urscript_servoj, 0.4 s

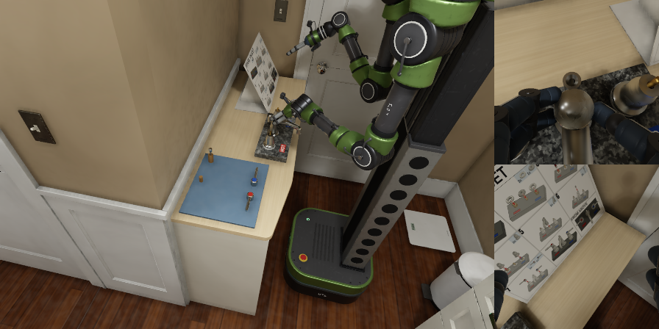R joints 51 -14 138 44 -88 82, 390 -467 317, 46 -45 -77, -71 -71 0, 126, tips 0 -75 146, 12 74 147, -12 74 147. L joints -44 -6 97 35 -47 81, 437 -136 127, 61 -25 -76, -39 -92 -1, 27, tips 0 21 144, 12 -22 146, -12 -24 146. Torso joints 813. Base. Camera 333 1028 988, 13 -69 -71, -97 -24 5
servoj([0.8903, -0.2527, 2.4050, 0.7654, -1.5403, 1.4291]) # right
rq_move(0) # right
set_thumb([0.000, -0.075, 0.146]) # right
set_index([0.012, 0.074, 0.147]) # right
set_middle([-0.012, 0.074, 0.147]) # right
servoj([-0.7596, -0.1048, 1.6948, 0.6115, -0.8176, 1.4179]) # left
rq_move(201) # left
set_thumb([0.000, 0.021, 0.144]) # left
set_index([0.012, -0.022, 0.146]) # left
set_middle([-0.012, -0.024, 0.146]) # left
set_torso([0.813])
set_base([0.000, 0.000, 0.0000])

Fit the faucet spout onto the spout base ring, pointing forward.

servoj([0.8904, -0.2536, 2.4053, 0.7656, -1.5398, 1.4285]) # right
servoj([-0.8673, -0.1004, 1.6915, 0.2876, -0.6623, 1.8448]) # left
rq_move(231) # left
set_thumb([0.000, -0.012, 0.127]) # left
set_index([0.012, 0.008, 0.132]) # left
set_middle([-0.012, 0.008, 0.132]) # left
